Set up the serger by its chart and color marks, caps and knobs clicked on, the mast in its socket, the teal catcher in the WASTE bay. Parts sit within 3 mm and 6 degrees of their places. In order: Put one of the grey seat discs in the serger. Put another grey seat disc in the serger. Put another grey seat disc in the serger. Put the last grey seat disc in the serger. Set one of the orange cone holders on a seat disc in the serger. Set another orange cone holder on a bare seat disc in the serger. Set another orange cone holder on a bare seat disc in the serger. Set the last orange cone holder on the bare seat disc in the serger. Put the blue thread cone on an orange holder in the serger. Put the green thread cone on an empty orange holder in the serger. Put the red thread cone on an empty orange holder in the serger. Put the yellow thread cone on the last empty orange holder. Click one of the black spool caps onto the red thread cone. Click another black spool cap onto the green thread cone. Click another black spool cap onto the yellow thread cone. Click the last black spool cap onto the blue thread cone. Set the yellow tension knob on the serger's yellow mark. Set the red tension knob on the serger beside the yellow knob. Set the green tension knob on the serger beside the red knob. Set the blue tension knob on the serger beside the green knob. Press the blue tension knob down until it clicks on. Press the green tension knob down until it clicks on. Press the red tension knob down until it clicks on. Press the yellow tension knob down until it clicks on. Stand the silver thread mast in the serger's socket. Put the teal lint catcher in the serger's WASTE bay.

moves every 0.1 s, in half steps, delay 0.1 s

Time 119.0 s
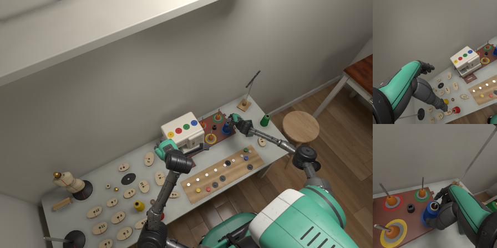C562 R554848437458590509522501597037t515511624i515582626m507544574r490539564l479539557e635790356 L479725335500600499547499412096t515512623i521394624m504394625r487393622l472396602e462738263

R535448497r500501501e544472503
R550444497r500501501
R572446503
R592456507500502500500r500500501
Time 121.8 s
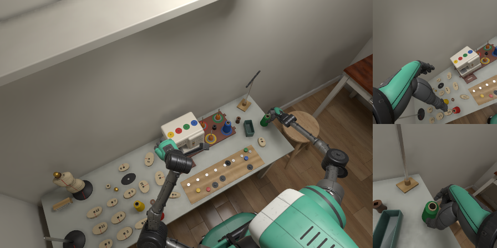C562 R620853451460591513531501595037t515511624i515582626m507544574r490540566l479538559e664783347 L479725335500600499547499412096t515512623i521394624m504394625r487393622l472396602e462738264

hold
hold
Rt500506500i500495500
Rt500512500i500489500
Rt500512500i500488500
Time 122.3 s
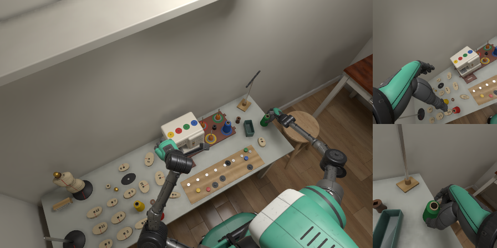C562 R620855451460591513532500595036t515512624i515581626m507544574r490540566l479538559e664783347 L479724335500600499547499412096t515512623i521394624m504394625r487393622l472396602e462738264

Rt500510500i500488500
Rt500498500i500498500
Rt501505499i501492498m500500499r500500499l500501500
Rt501514497i502485496m500500497r500500497l501501498
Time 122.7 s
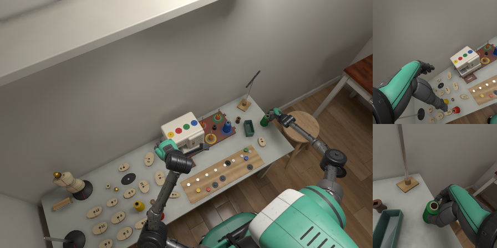C562 R620855451460591513532500595023t515520625i515572626m507544574r490540566l479538559e664783347 L479725335500600499547499412096t515512623i521394624m504394625r487393622l472396602e462738264

Rt502521495i503481494
R499488499m500500497r500500497l501501497
R501468499t501522495i502480495m500500497r500500497
R506444497t501521495m500500497r500500497l500500498e523468495
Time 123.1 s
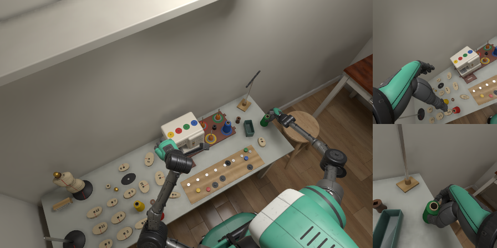C562 R620854451460591513532500595022t515520624i516570625m507544571r490540563l479540557e664783347 L479725335500600499547499412096t515512623i521394624m504394625r487393622l472396602e462738264

R512424489m500500497r500500497l500500498
R519410482
R526408475t502521495i503480494m500500497r500501497l500501498
R530408474
